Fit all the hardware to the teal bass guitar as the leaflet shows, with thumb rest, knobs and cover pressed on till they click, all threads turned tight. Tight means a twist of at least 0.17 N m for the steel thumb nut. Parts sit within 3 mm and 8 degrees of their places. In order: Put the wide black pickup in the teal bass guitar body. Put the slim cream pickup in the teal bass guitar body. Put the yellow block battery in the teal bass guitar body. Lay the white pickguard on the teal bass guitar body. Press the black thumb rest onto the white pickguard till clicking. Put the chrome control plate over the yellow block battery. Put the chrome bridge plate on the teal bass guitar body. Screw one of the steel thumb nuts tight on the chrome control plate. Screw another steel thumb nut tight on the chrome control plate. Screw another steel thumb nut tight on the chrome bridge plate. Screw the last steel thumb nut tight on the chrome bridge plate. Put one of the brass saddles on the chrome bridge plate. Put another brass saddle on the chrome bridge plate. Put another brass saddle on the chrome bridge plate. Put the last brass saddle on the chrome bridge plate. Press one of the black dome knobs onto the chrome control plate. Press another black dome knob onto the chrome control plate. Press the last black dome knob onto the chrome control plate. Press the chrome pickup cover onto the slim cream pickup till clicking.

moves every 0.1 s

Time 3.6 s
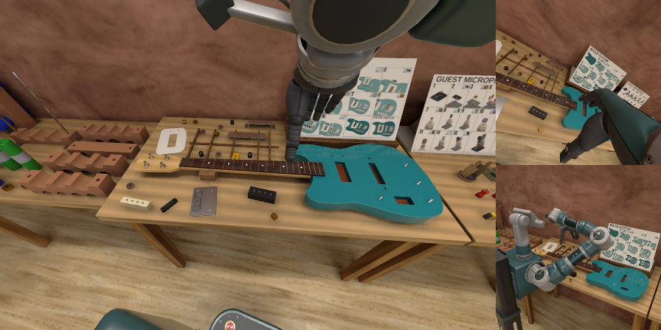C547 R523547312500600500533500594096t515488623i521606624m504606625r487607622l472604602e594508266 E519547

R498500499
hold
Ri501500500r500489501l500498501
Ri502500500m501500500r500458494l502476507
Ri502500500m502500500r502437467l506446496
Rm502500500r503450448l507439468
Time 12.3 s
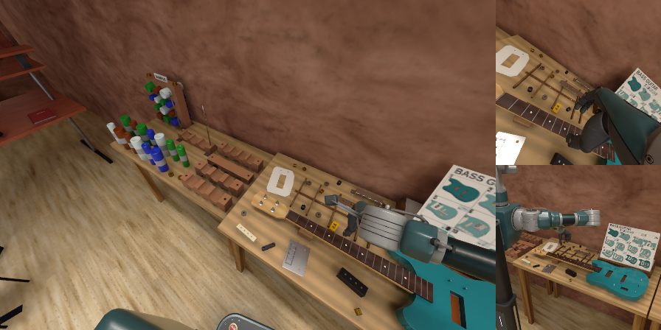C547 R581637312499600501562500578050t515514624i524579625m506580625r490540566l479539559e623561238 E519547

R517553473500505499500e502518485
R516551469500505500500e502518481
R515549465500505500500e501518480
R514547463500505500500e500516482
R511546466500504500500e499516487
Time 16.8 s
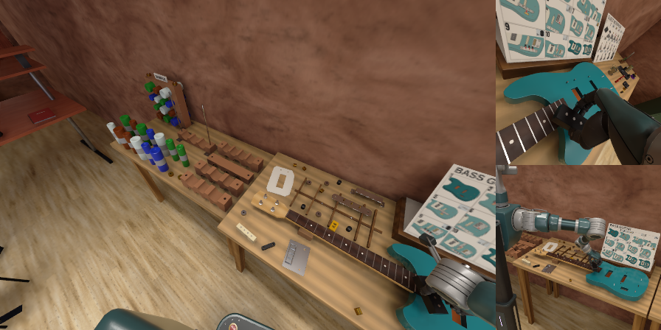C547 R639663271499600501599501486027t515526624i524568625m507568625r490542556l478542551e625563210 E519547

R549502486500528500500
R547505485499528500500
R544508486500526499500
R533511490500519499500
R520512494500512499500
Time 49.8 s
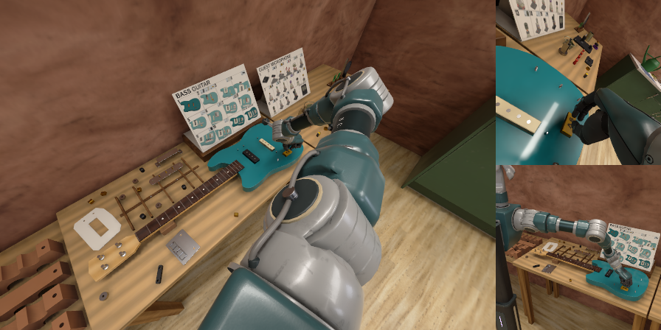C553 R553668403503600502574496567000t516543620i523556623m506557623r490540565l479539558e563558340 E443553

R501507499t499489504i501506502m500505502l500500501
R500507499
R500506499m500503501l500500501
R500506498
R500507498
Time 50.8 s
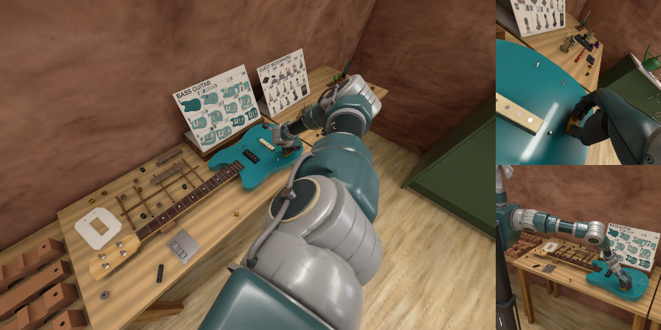C553 R554674404503600503574496567015t514532624i524561625m506561625r490540566l479539560e561563342 E443553

Ri500500501m500501501
hold
hold
hold
R499503498i500501500
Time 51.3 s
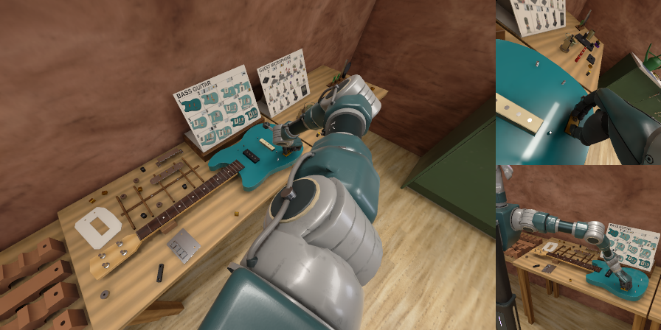C553 R554674405502600503574496567015t515532624i524561626m506562625r490540566l479539560e561563343 E443553

R499494498t501499501m501501500
R499487499
R498482498
R499481496t500501500
R500484497m499499500
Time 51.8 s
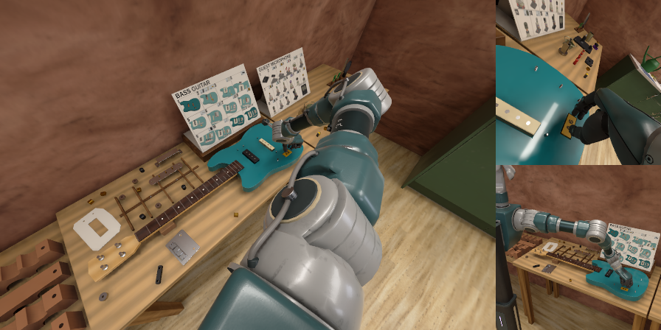C553 R553668403504600503574496567016t515531625i524562626m507563625r490540566l479539560e564558339 E443553

R500491499
hold
hold
hold
R500499498
Rt499496500i500506501m500497497
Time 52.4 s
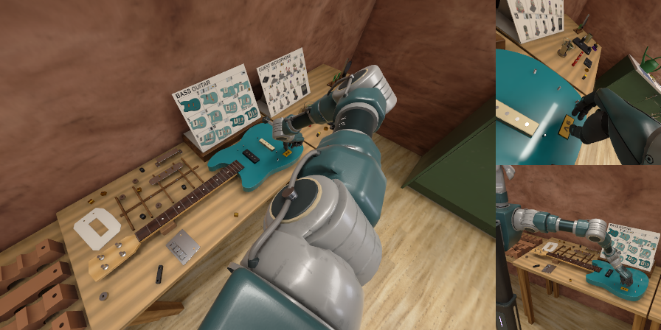C553 R553666403504600503574496567015t516532625i524562626m506562625r490540566l479539560e564557339 E443553

Rt499482502i498520503m499486485
Rt499467501i496534501m499482468
Rt500463498i493535497m500488460
Rt501473496i494523495m501496470
Ri496510497m501499485
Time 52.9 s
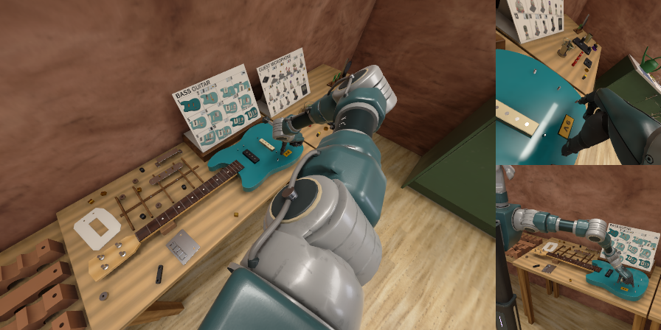C553 R553666403504600503574496567060t515496625i518599626m505543586r490540566l479539560e564557339 E443553

Rm501499494
Rm500500495
R500498498t500502501i499498501
R499491498t500508501i499492501m500501498
R495484497t499511501i499489501
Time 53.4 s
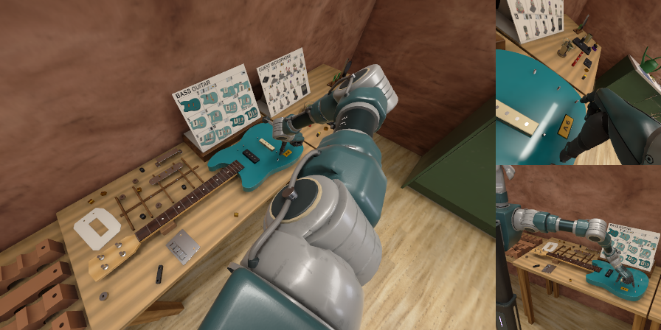C553 R553664403504600503574496567068t515490624i515601625m506543574r490540566l479539560e565556339 E443553

R480482493500502500500t500513501i500489500
R462485488499504500500i500493498
R449490484499505501500t500505499i500491490
R444493483499505501500t500501497i501488483
R442495482499506501500t500505493
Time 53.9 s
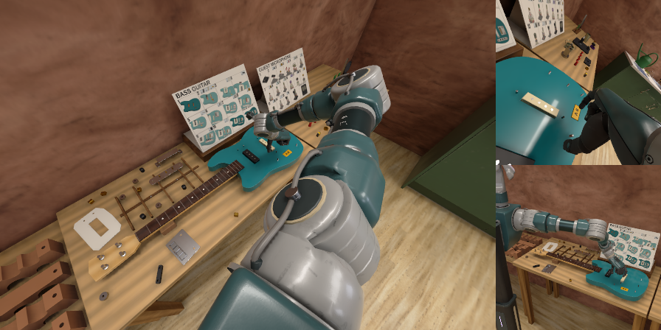C553 R533658397503600502578497562044t515504624i515582616m506544574r490540566l479539560e562558340 E443553

R442497482499506500500t500510485e470517513
R443498482500506500500t501513490i500498501r500500499e467517512
R442497483500505501500t501518498i502487496m500500498r500500497l500500498
R444500480499506501500t500499498i500500499m500500501r499500500l501500500
R443499481499506501500t500502494i500499498m500500501l501500500
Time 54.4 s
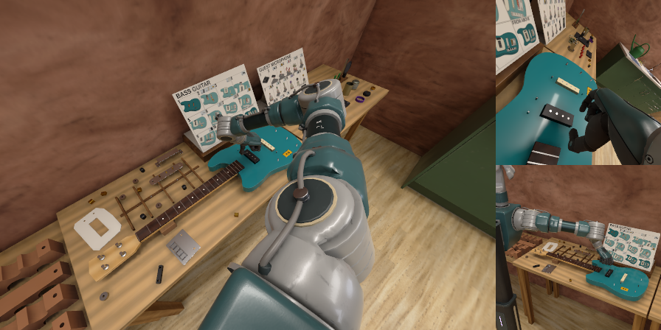C553 R505657389502600501584498554021t516521614i517571607m506544573r490540565l479539559e545568346 E443553

R443499482499505501500t500493494i499508501m500500501r500500501l500500501
R444500482500505501500t499497496
R448500483500505501500e456515501
R453499484500505501500t500499499e457510500
R465499487500504500500
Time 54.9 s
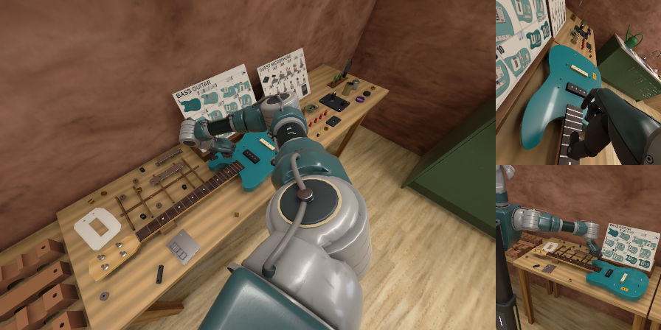C553 R474657379501600499590500545031t516516607i516578608m506544574r490540566l479539560e523576347 E443553

R477499491500502500500
R489499495
R497499498
hold
hold
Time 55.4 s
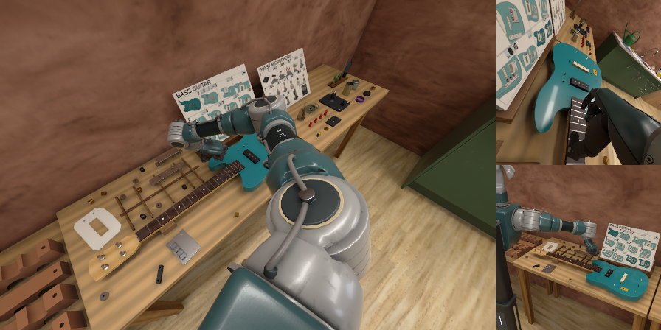C553 R467657378501600499590500543031t516515607i516578608m506544574r490540566l479539560e517577347 E443553

B500500501
B504504508
B512511520
B520520535
B528528549
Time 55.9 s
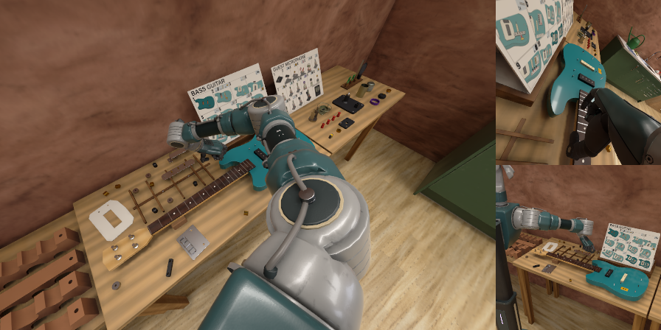C553 R466657377500600499590500543031t516515607i516579608m506544574r490540566l479539560e519577346 E443553

B533535561
B537540568
B539543572
B540543574
B539542573
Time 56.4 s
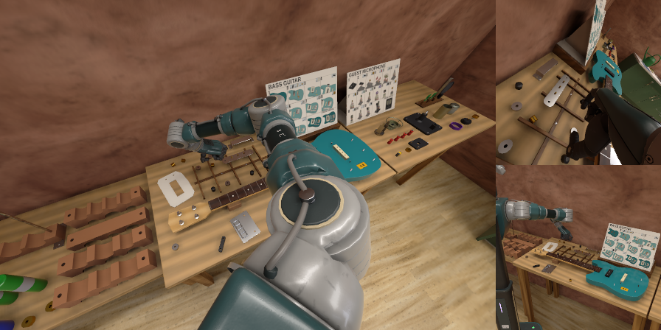C553 R467657377501600499590500543031t516515607i516579608m506544574r490540566l479539560e517577346 E443553

B537539568
B533535560
B527529550
B520522538
B513513524
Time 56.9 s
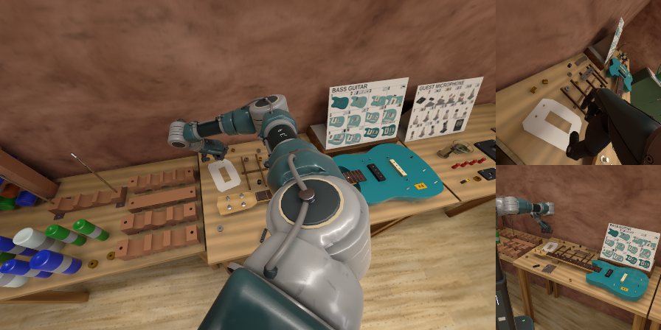C553 R469657377501600499590499543031t516515607i516579608m506544574r490540566l479539560e519577347 E443553

B505505510
hold
hold
hold
hold
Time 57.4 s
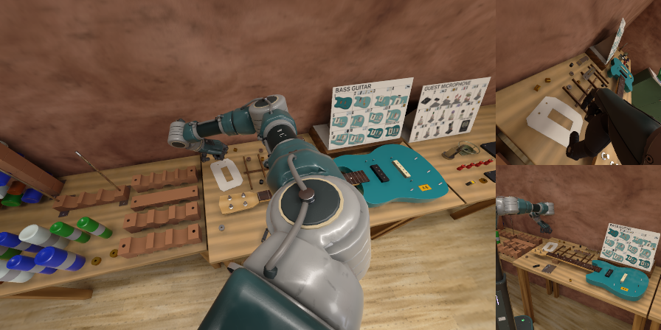C553 R467657378501600499590500543031t516515607i516579608m506544574r490540566l479539560e516577347 E443553

hold
hold
hold
hold
hold
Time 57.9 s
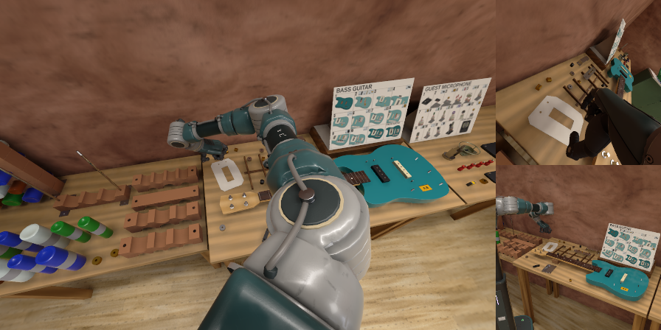C553 R467657378501600499590500543031t516515607i516579608m506544574r490540566l479539560e517577347 E443553

R501507497
R501517496
R501531495
R502542496500501500500
R502547497
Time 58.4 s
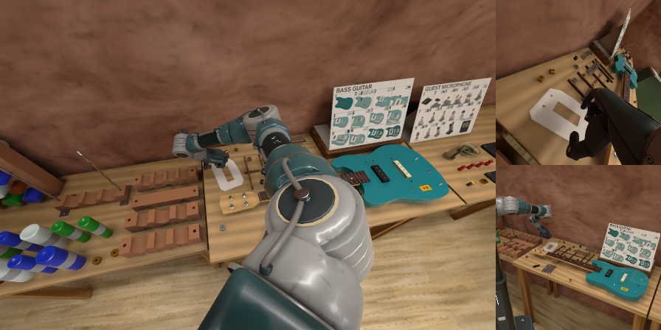C553 R468672376501600499591500542031t516515607i516579608m506544574r490540566l479539560e514583344 E443553

R501546497
R500536497
R500523498e488511492
R501510499e493504497
hold
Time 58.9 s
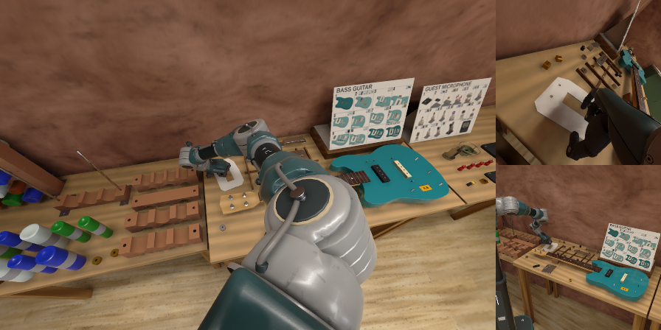C553 R468686376501600499591500542031t516515607i516579608m506544574r490540566l479539560e507592340 E443553

R500499499
hold
R500500499
R502504501501500500500
R503509503
R502511502
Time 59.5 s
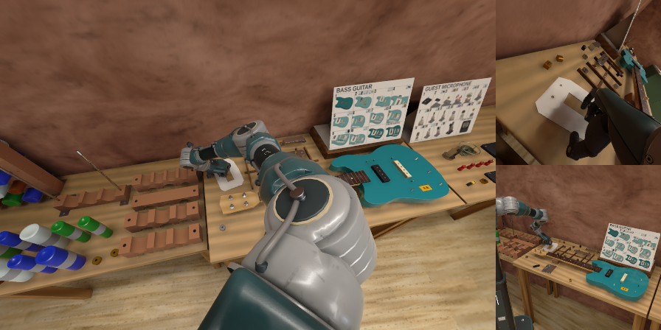C553 R469688377501600500591499542031t516515607i516579608m506544574r490540566l479539560e506593339 E443553

R501510499
R501508498
R501506499
hold
hold
